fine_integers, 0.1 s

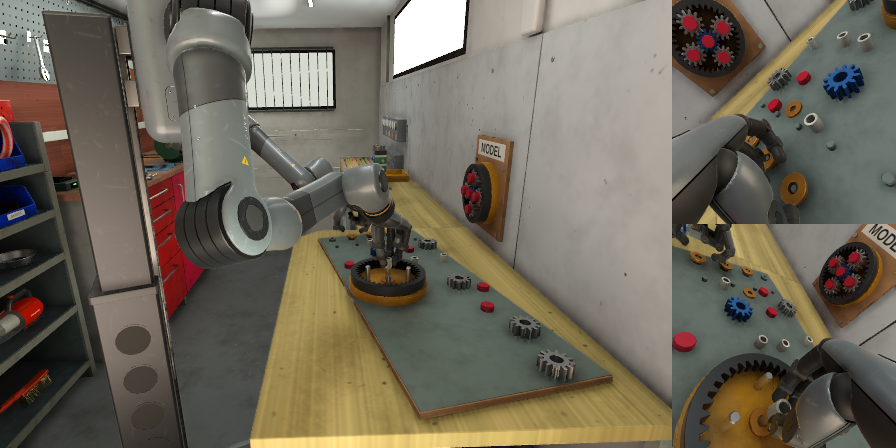R 419 -121 935, 0 1 -100, 90 43 0, 10, tips 17 34 123, 25 62 125, 6 59 124, -14 43 56. L 499 227 887, 1 0 -100, -87 50 -1, 27, tips 17 -17 108, 27 -76 110, 6 -44 75, -13 -40 67. Base. Camera -20 -846 1278, 38 88 -29, 92 -40 -2
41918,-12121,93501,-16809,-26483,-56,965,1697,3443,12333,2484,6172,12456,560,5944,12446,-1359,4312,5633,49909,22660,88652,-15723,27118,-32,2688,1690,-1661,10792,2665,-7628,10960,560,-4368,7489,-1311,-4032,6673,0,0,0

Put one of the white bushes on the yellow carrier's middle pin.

41802,-12184,92989,-16799,-26466,-34,0,1890,5070,11824,2383,5067,12055,560,5160,12115,-1350,4321,5636,49890,22672,88653,-15724,27116,-31,2725,1680,-1672,10792,2619,-7638,10953,560,-4370,7500,-1313,-4032,6683,-2,0,0
